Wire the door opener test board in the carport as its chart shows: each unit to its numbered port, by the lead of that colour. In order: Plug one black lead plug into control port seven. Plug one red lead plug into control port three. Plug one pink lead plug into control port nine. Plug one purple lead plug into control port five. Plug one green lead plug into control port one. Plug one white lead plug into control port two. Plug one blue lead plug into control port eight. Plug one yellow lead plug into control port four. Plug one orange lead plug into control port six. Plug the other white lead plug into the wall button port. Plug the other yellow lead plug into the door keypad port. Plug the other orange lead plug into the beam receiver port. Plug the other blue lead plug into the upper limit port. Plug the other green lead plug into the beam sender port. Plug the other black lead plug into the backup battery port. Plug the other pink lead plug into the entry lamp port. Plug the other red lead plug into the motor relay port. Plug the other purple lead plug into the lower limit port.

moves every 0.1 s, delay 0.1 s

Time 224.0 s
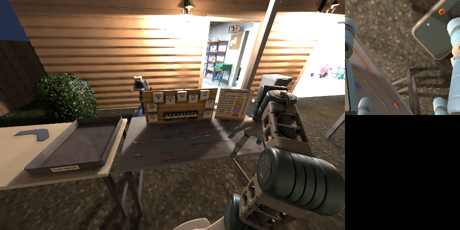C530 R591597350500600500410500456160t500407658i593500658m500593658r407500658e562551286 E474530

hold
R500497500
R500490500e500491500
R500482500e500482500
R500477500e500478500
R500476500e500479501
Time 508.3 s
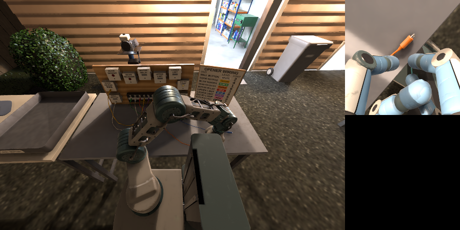C548 R559660337494600500486499401021t500480658i525500658m500521658r524500599e501561322 E410548

R499508500
hold
hold
hold
Rt500504500i506500499m500495500
hold
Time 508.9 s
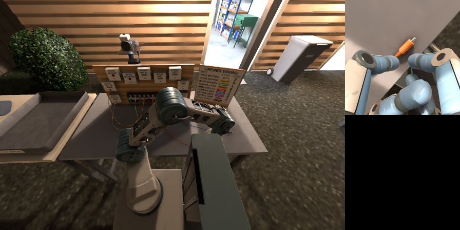C548 R559664337495600500486500401021t500480658i525500658m500521658r524500599e502563323 E410548

Ri506500499
Ri508500500
Ri509500500
Ri510500501
Ri508500500
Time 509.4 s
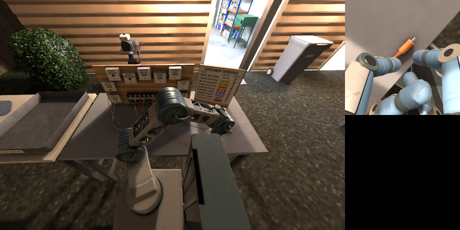C548 R559664337495600500486500401013t500484658i535500657m500516658r524500599e502563323 E410548

hold
hold
hold
R500505503500499500500
R501510506500498500500
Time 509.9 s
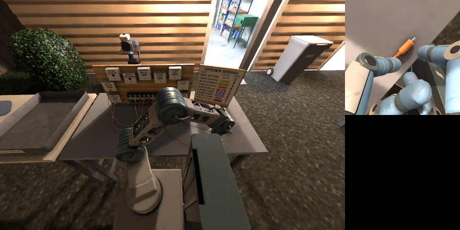C548 R559664337495600500486500401013t500484658i543500657m500516658r524500599e502563323 E410548

R501514507500498500500
R501515507500498500500
R501512504
R501508501
R501504500
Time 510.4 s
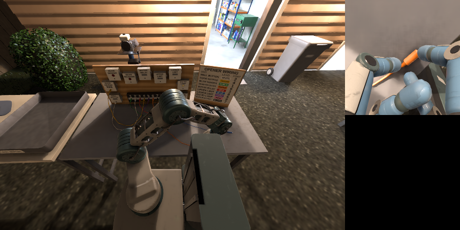C548 R560671340494600500489499401013t500484658i543500657m500516658r524500599e505566325 E410548

R501503500
Ri500500501
hold
hold
hold
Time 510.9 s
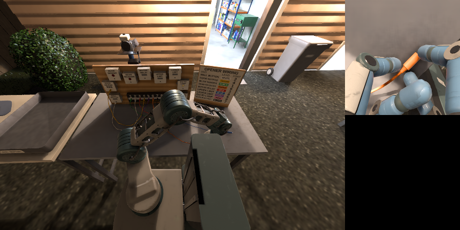C548 R560672340495600500489500401013t500484658i543500658m500516658r524500599e506567325 E410548

Ri499500500
Ri499500499
R499501500500500499500
R499501500500500498500
hold
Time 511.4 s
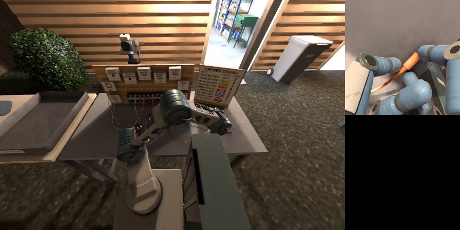C548 R560672340496600500489500401013t500484658i543500657m500516658r524500599e505567325 E410548

hold
hold
Rt500504500i500500501m500497500
Rt500505499m500495498
Rt500506498i499500501m500494497
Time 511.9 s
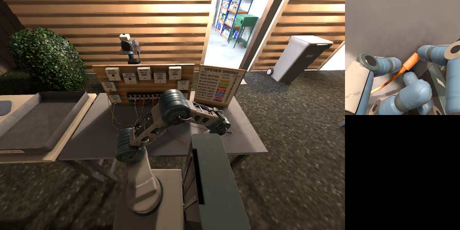C548 R560672340497600500489500401011t500485658i543500657m500515658r524500599e505566325 E410548

Rt500507497m500494497
Rt500506498m500495497
Rt500506498m500494497
Ri501500499
Ri502500499
